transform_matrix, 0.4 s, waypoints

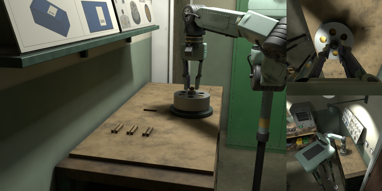R 498 -70 979, 1 0 -100, 77 -64 0, 24. Camera 997 931 1244, -29 -92 -27, -95 30 -1
matrix: 0.638 0.770 0.008 0.498 0.770 -0.638 0.004 -0.070 0.009 0.003 -1.000 0.979; gripper: 0.024

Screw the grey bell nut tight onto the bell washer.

matrix: 0.640 0.768 0.007 0.498 0.768 -0.640 0.005 -0.070 0.008 0.003 -1.000 0.978; gripper: 0.009
